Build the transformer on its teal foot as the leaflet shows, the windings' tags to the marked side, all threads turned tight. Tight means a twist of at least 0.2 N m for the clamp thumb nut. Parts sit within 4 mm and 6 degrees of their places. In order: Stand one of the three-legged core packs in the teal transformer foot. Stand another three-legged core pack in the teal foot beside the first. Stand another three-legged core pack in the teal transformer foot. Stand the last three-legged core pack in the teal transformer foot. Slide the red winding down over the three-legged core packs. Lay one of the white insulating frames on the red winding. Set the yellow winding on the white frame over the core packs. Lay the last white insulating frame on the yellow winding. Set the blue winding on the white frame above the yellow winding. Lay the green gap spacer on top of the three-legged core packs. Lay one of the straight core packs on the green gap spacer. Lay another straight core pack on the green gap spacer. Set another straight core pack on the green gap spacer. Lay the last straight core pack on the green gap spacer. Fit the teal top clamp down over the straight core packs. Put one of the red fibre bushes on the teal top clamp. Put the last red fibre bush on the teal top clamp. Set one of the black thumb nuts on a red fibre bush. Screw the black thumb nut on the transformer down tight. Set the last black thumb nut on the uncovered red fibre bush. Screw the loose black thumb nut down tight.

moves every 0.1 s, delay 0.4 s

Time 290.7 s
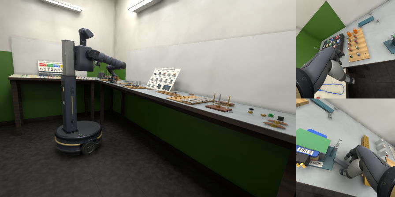C511 R380543751491599510584502554022t515521625i515572625m506544574r490540566l479539560e420485676 L297496805500600500447500415062t515505625i515401626m506456574r490460566l479461560e208464761

R500500500t500506500i500495500
Ri500495500
Rt500505500i500495500
Rt500505500i500495500
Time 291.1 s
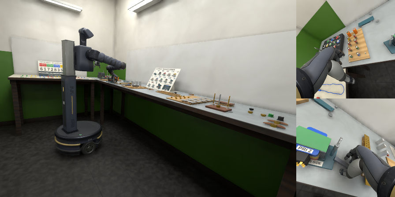C511 R380543751491599509584502554021t515522625i515572625m506544574r490540566l479539560e420486676 L297496805500600500447500415062t515505625i515401626m506456574r490460566l479461560e208464761

Rt500505500i500495500
Rt500505500i500494500
Rt500505500i500494500
Rt500505500i501494500
